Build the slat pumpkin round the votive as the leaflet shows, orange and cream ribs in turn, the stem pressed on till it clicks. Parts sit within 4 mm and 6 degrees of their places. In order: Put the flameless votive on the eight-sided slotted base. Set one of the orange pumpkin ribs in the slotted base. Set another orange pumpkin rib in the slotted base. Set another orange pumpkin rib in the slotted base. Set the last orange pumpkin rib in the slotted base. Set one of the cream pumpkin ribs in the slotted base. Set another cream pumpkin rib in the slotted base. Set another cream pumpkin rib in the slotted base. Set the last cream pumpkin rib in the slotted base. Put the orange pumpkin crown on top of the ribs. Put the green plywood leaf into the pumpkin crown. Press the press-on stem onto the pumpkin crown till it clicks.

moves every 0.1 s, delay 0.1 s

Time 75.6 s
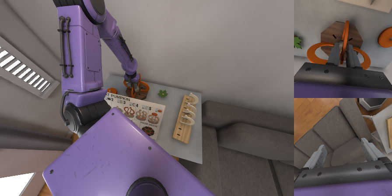C560 R638565183500600500423500564094e565507223 L472656361500600500403500525022e457524330 E540560

L500499500
L500492499
L500483499
L501468499500501500500
L504455499500502500500
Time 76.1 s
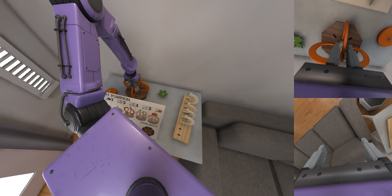C560 R638565183500600500423500564094e565507223 L472652361500600500403500525022e456523328 E540560

L518451496500508500500
L535455493499516500503
L554470490499525500500
L565485488499530501500
L571497487500532501500
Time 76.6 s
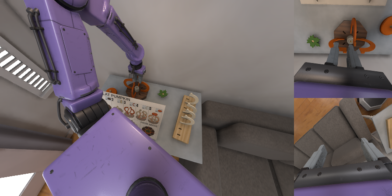C560 R638565183500600500423500564094e565507224 L485634359500600500411500545025e455513317 E540560

L573501487500533500500
L573502487500533499500
L573502486499533499500
L573501486500533499500e531519512
L574501486500534499500
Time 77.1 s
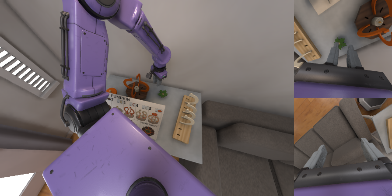C560 R638565183500600500423500564094e565507223 L517634353499600500444499583025e469517319 E540560

L574501487500534499500
L573502487500534499500
L573502486500533499500
L573502486500533499500
L571502486500532499500
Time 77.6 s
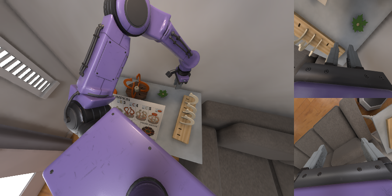C560 R638565183500600500423500564094e564507223 L549635347499600500493500600025e485528323 E540560

L568503487500531499500
L558509489500526499500
L547517492500521499500
L531522495500514499500
L519522497500509499500
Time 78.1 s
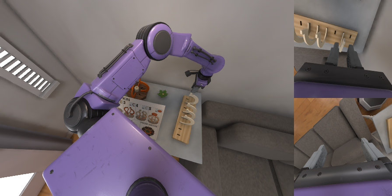C560 R638565183500600500423500564094e564507223 L575638342499600500533500594025e502545321 E540560

L509515499
hold
hold
L500500500
hold
L500501500
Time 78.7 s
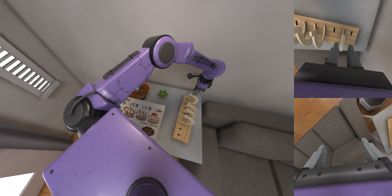C560 R638565183500600500423500564094e565507223 L579643341500600500539500592025e506552320 E540560

L500507500
L500515499
L500524499
L500530499
L499529500
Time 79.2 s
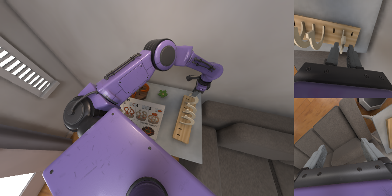C560 R638565183500600500423500564094e565507223 L579649341500600500539500592025e507555320 E540560

L500524501
L500514501
L500507500
hold
hold
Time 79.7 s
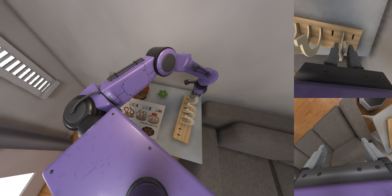C560 R638565183500600500423500564094e565507223 L579657341500600500539500592025e509561320 E540560

hold
L500500500500500500475
hold
hold
hold
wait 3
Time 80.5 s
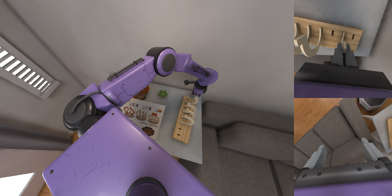C560 R638565183500600500423500564094e565507223 L579657341500600500539500592009e509561320 E540560

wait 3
L499490500
L498479501500499500500
L494466503500497500500
L487461505500493500500e484468506
L471459513500483500500
L454462520500474500500
